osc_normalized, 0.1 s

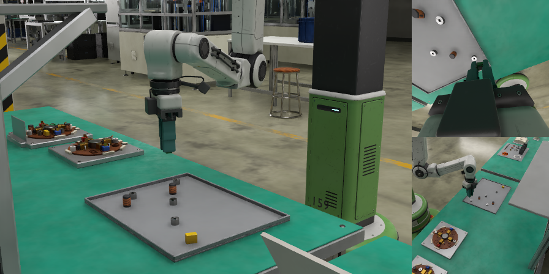R 614 35 92, 0 1 -100, -34 -94 -1, 14. Base. Camera 1264 1003 411, -60 -76 -25, -78 62 -1

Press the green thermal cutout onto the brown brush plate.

[-0.004, -0.148, -0.002, 0.005, -0.002, 0.033, 1.00, 0.000, 0.000, 0.000]
